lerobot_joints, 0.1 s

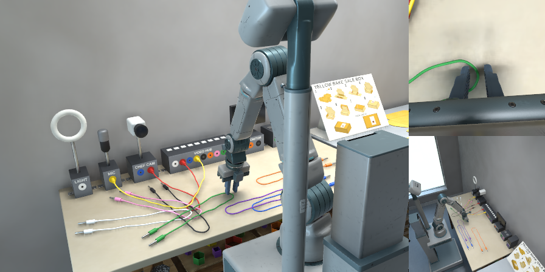R joints -14 15 -10 137 7 13 -2, 451 33 21, 26 1 -97, 2 -100 0, 22. Torso joints 420. Base. Camera -633 593 703, 86 -37 -35, -41 -91 -6
{"j1.pos": -14.4, "j2.pos": 15.3, "j3.pos": -9.8, "j4.pos": 136.6, "j5.pos": 6.8, "j6.pos": 13.3, "j7.pos": -2.1, "grip.pos": 20, "t1.pos": 419.5, "forward.pos": 0.0, "left.pos": 0.0, "turn_left.pos": 0.0}

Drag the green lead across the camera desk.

{"j1.pos": -13.6, "j2.pos": 16.4, "j3.pos": -9.0, "j4.pos": 136.9, "j5.pos": 7.3, "j6.pos": 11.9, "j7.pos": -2.7, "grip.pos": 20, "t1.pos": 419.5, "forward.pos": 0.0, "left.pos": 0.0, "turn_left.pos": 0.0}
